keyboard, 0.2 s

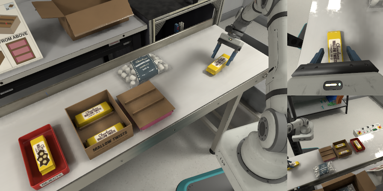R 356 737 867, -42 81 -40, -68 0 73, 75. Base. Camera 784, -4 75 66, 100 5 0

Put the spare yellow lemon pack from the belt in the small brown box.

> f8
